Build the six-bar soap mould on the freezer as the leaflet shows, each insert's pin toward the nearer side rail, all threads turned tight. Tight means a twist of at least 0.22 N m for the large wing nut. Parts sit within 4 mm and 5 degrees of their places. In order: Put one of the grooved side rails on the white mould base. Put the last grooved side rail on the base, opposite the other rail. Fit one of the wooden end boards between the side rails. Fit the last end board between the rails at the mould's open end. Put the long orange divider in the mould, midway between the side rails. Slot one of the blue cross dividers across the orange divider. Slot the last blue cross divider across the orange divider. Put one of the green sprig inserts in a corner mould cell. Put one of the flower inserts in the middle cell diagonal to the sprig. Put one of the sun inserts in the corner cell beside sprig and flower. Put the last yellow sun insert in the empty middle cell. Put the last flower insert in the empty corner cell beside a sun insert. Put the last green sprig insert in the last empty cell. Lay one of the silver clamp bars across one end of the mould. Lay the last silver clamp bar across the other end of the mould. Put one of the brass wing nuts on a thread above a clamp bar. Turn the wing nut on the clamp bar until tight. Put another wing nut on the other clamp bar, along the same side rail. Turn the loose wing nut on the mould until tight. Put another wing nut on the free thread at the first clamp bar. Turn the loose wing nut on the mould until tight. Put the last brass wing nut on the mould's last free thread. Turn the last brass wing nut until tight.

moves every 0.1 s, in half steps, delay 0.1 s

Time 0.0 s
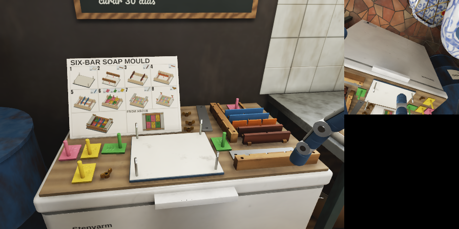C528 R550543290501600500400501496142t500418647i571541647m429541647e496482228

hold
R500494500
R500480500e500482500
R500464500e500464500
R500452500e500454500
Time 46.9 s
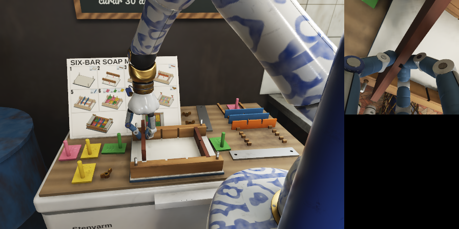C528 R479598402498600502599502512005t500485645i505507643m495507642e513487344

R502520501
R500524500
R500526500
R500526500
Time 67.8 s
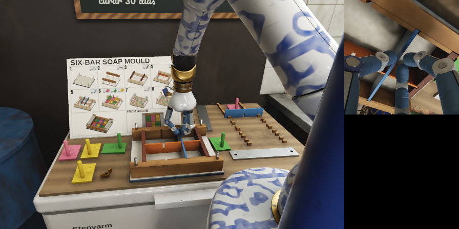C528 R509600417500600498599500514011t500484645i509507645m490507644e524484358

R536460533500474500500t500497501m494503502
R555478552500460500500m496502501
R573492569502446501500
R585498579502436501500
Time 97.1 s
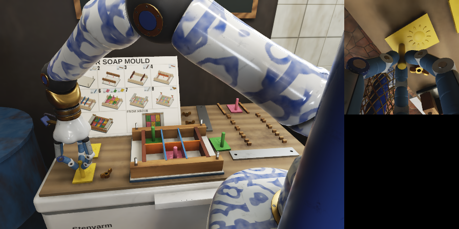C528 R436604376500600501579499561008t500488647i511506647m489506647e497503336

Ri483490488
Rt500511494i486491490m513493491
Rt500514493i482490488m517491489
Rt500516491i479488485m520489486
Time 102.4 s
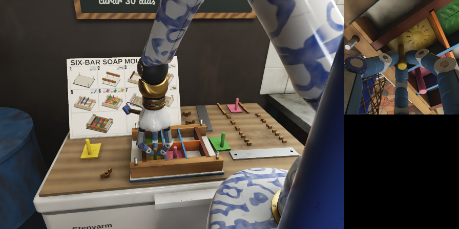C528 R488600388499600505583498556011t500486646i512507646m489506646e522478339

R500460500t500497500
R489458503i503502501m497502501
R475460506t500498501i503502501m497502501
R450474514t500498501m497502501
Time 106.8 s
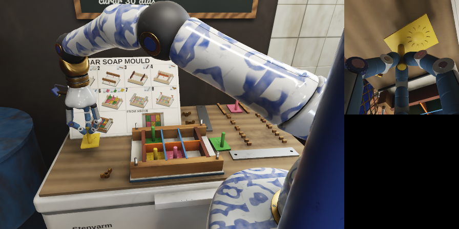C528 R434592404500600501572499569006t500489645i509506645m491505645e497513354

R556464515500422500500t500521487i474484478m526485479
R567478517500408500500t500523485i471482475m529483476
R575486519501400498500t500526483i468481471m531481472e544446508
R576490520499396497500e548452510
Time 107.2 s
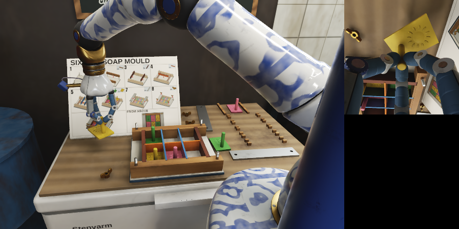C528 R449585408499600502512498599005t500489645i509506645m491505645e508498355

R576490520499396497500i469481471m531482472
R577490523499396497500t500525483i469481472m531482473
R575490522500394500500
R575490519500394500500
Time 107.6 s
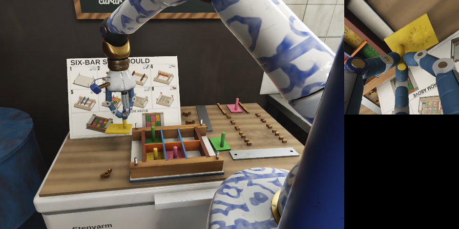C528 R465584412499600501439498579005t500489645i509506645m491505645e520488359

R576490520499396497500
R576490520499396497500
R575492522498396499500
R576492520500396500500
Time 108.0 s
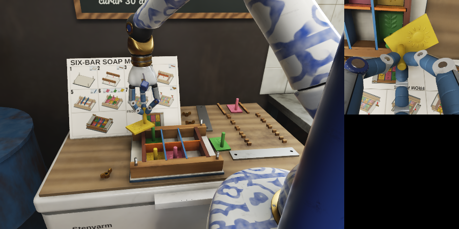C528 R482582416499600501401499515005t500489645i509506645m491505645e532482363

R573492518500400500500
R564500518501412498500
R553512516499426497500
R536524510499448497500
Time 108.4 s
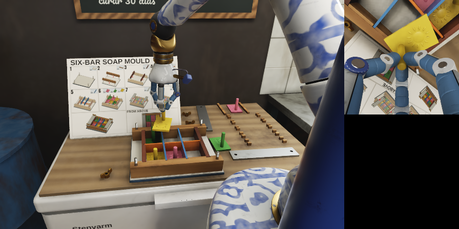C528 R495582420499600501413500451005t500489645i509506645m491505645e542480365

R522530506500468500500
R511526502500486500500
R505520503500496500500
R500516500
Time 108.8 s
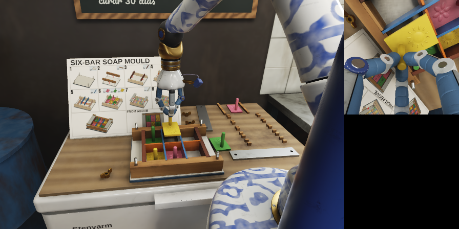C528 R499588421500600501421500439005t500489645i509506645m491505645e543481368

R500512500
Ri470481472m530482473
hold
hold
R500506500497502498500
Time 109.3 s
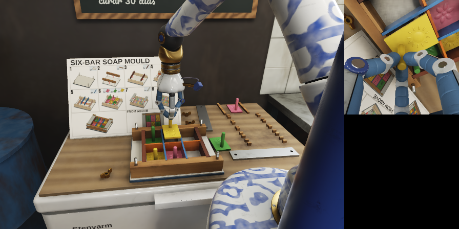C528 R499589421500600501421500439005t500489645i509506645m491505645e543482368

R500514500495504497500
R500516500495502497500
R500514500
R500516500
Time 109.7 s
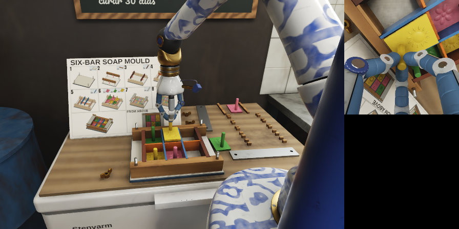C528 R499592421501600497420500440005t500489645i509506645m491505645e541484371

R500520500
R500524500
R500528500
R500528500
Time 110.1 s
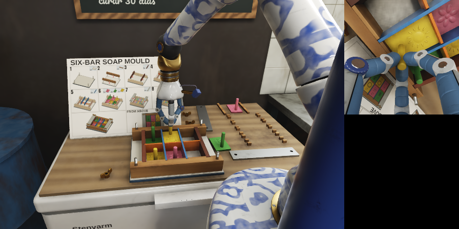C528 R499597421502600497420500440005t500489645i509506645m491505645e541485372

R500526500
R500518500
R501512498
hold
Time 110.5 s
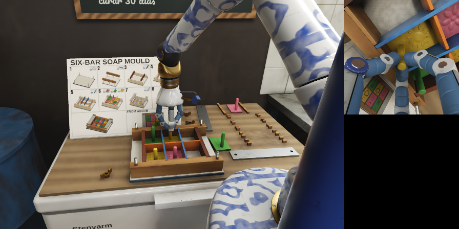C528 R499602421502600497420500440005t500489645i509506645m491505645e539488374

hold
Rt500519488i476484480m524485481
R500498500t500507497i491494495m509494495
Rt500499500i500501500m500501500
Rt500499500i501501500m499501500
R500490500t500499499i501501499m499501499
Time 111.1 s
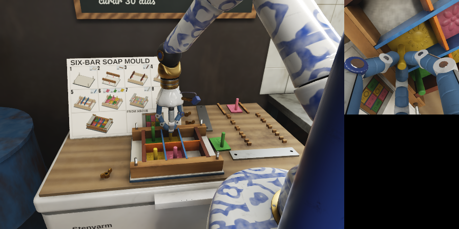C528 R499602421501600497420500440010t500487646i511507646m490507646e539488374

R500478500t500498499i501501499m499501499
R500468500t500496500i504502500m496502500e500486484
R502462501t500494501i505502501m495503501
R508458507t500496501m495502501
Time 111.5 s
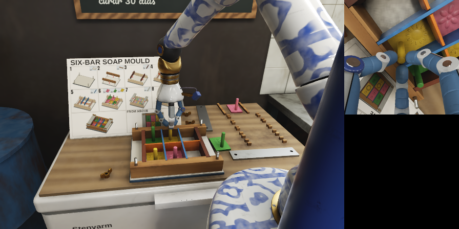C528 R499596421501600498420500440018t500483645i514509646m486509645e540485371

R522458518m497501501
R544472539503502499500t500499501
R565490558504502500500
R580498572
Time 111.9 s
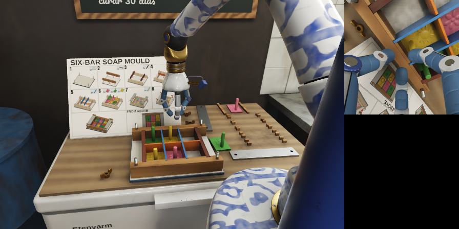C528 R507590429501600499419501441022t500480647i516509646m484510646e545483372

R586500578504502500500m499500500
R591502581
R591502581504502500500
R591502581504502500500
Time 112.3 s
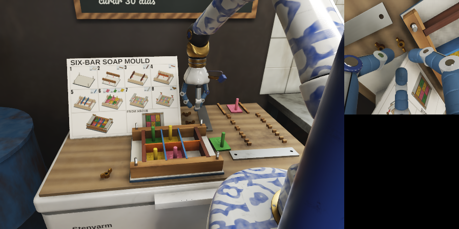C528 R526590445501600501419502442023t500480647i516509646m483510646e553487379

R590500583504502500500
R591500581505500499500
R591500581507500500500
R591500581506502501500
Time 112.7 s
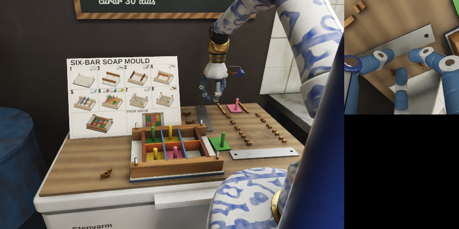C528 R546590463501600504418503442023t500480647i516509646m483510646e562495387

R591502581506502501500
R591502581
R588502579505502499500
R576504567505502499500
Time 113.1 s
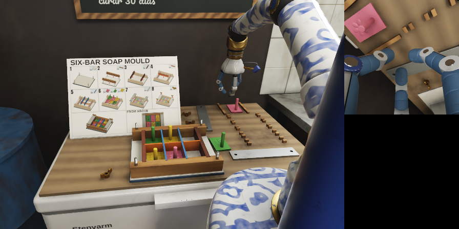C528 R563590478500600506418504443023t500480647i516509646m483510646e568504394

R560508552504502500500
R536514533
R517522518503500499500
hold
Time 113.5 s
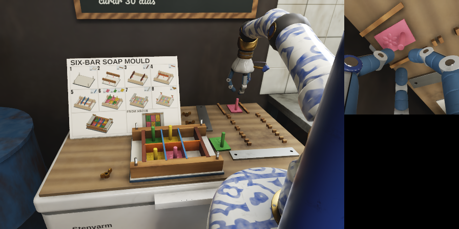C528 R574594488500600509417505444023t500480647i516509646m483510646e573521402

R499504502
hold
R500500500
R500502500
R500510500
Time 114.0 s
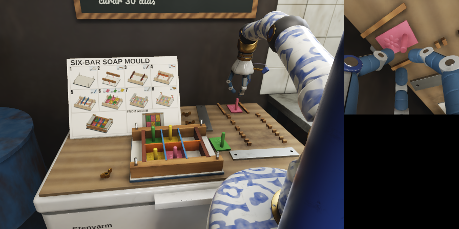C528 R574594488501600509417506444023t500480647i516509646m483510646e573521402

R498520499
R499534502
R499542502t500503500i498499501m502499501
R500536500t500505500i496498501m504498501
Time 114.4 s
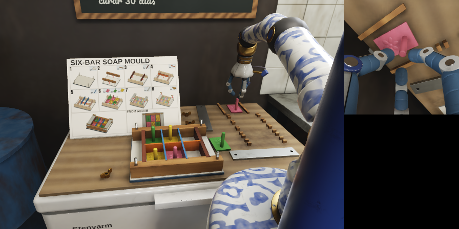C528 R574600489501600509417506444023t500480647i516509646m483510646e573524402

R500526500t500505500i496498500m504498500
R500512500t500505500i495497500m506497500
Rt500505500i495497500m505497500
Rt500504499i495497498m505497498
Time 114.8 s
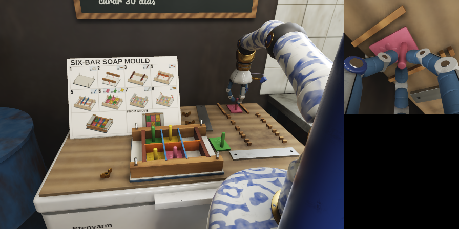C528 R574605488501600509418506444012t500487647i512507647m488507647e573525403

Rt500510494i487492491m513493491
Rt500514492i482489487m517490488
Rt500512493i485491490m514492491
Rt500513493i484490490m514492491
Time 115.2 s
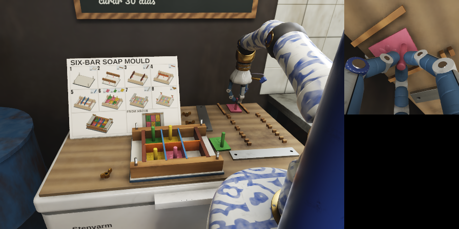C528 R574605488501600509417506444007t500489646i510506646m490505646e573525403

Ri483490489m516491490
R500498500t500514492i483489488m516491489
R500492500
R500486500
R500480500i482489488
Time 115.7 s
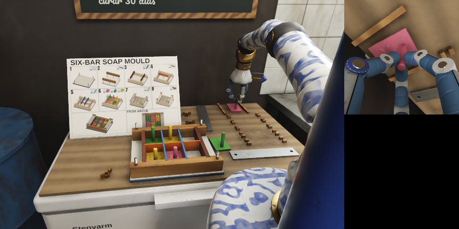C528 R574603488501600509417506444006t500489646i510506646m491505645e573525403

R501474498
R499468497500502500500
R496464495500506500500
R488454488499514502500
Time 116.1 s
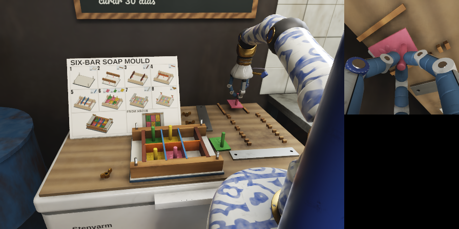C528 R573597488501600509416506445006t500489646i510506646m491505645e573521402

R482446480498526503500
R470452465498546503500
R457464451495566504500t500516491i481488486m518490488
R446476439494580506500t500518490i478486484m520488486
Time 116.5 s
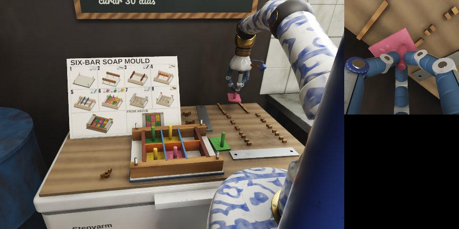C528 R567588481501600508403503475006t500489646i510506646m491505645e570508396

R442486434494588506500t500520488i476485481m522487483e452434459
R436490431495592504500t500521487i475484480m523486482
R435490430495594504500
R437492430493596503500t500520487
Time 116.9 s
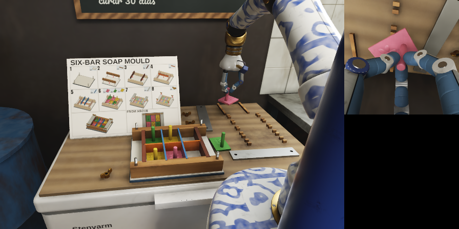C528 R554585467501600505409499540006t500489646i509506646m491505645e559495387

R437492430493596503500
R436492431493596503500
R437490430493596500500t500521486i474484479m524486481
R439490431493596500500
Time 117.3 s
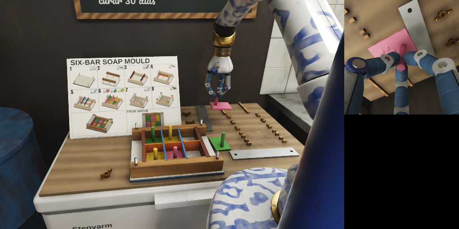C528 R541583452501600501457500590006t500490645i509506646m491505645e549487377

R436492431494596499500i474483478
R435492430492596498500t500522486i473482477m525485480
R436490431493594496500m525484480
R440490433495592497500
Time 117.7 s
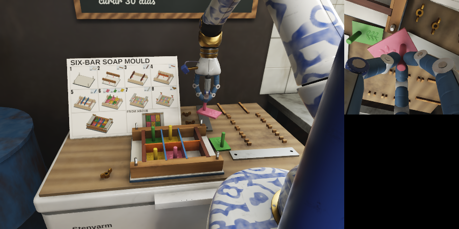C528 R527581437501600496525503597005t500490645i509506646m491505645e541482368

R443494435495586497500
R453504446496574495500
R462516458496558495500e468502476
R474526473497538498500
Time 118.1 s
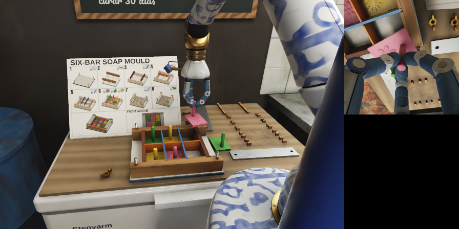C528 R517582425501600494572504569005t500490645i509506646m491505645e534480360

R484532483497524498500
R494526491t500520488i476484480m523486483
R498516499t500515491i481487486m517489488
R500512500
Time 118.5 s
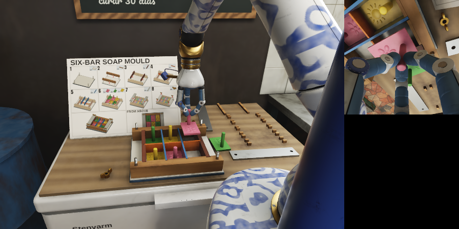C528 R515588423501600492579504561006t500489645i510506646m491505645e531482361

R500512500
hold
hold
Rt500517490i480486485m518489488
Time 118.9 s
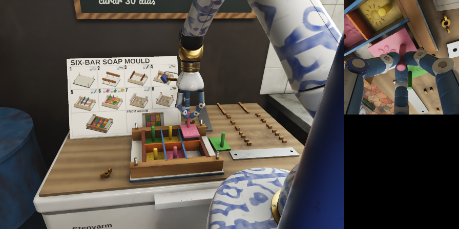C528 R515589423501600492579504561006t500489645i510506646m491505645e531482361

hold
R500500500502502501500
R500504500
R499508502503500502500
R499508502
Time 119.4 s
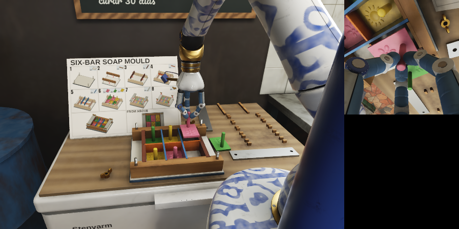C528 R515590423500600493580504561006t500489645i510505646m491505645e531482361

R500506500
R500510500
R500514500
R500516500
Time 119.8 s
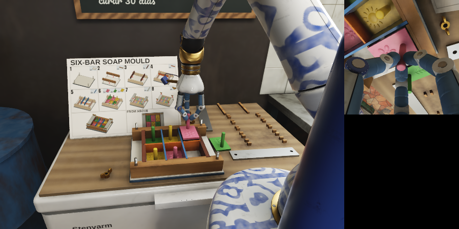C528 R515592423500600494579504561006t500489645i510505646m491505645e531483362

R500518500
R500524500
R500528500
R500528500
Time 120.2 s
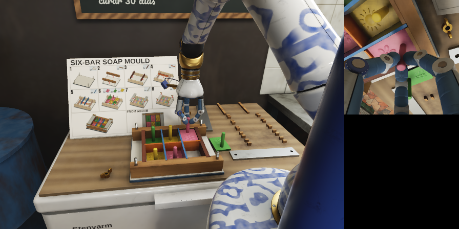C528 R515597423500600494579504561006t500489645i510505646m491505645e529485364

R500524500
R500518500
R500512500
hold
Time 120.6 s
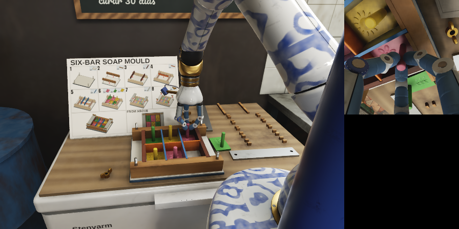C528 R514602423500600494579504561006t500489645i510505646m491505645e528487366

hold
Rt500514493i484489489m514491491
Rt500505498i494496497m505497498
Rt500499500i501500500m499500500
R500498500t500499500i501501500m499501500
R500490500t500498499i501501499m499501499
R500480500t500498499i501501499m498501499
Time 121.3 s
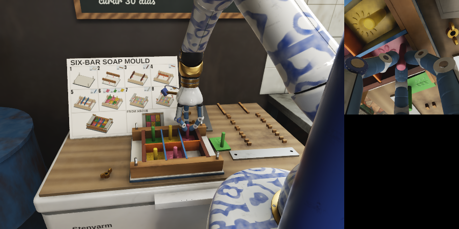C528 R515602423500600494579504561010t500487646i512507646m489506646e528487365

R500468500t500496500i504502500m496502500
R503460499
R511458497t500496501i504502501m496502501
R525460494503500499500m497502501
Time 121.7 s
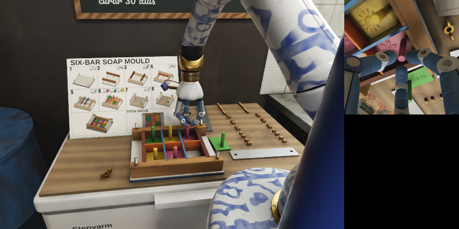C528 R515594423500600495579504561018t500483646i515509646m485508646e531483362

R549474485503498499500
R572490478504496500500t500499500i501501500
R592498476505494499500
R600502474505494499500
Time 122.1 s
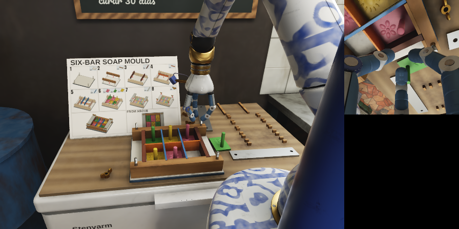C528 R527590420500600498578502562023t500481646i517510646m483510646e539476357

R589506477505496499500
R568510480504496498500
R539516489
R519520495
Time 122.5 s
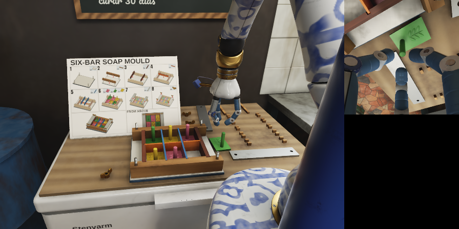C528 R544592415500600501576499565023t500480646i517510646m483510646e545473355

R505514499500500500500
hold
R500500500
hold
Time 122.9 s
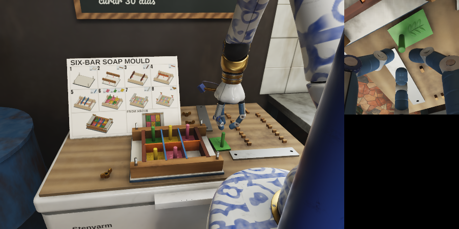C528 R545594415500600501576499565023t500480646i517510646m483510646e545474356

R500502500
R498510499
R498520499
R499532502
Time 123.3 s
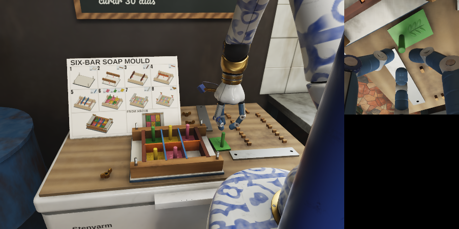C528 R545596415500600501576499565023t500480646i517510646m483510646e545475357

R499540502t500502500i498499500m502499500
R499536502t500504500i496498500m504498500
R500526500t500504500i496498500m504498500
R500514500t500504500i496497500m504498500
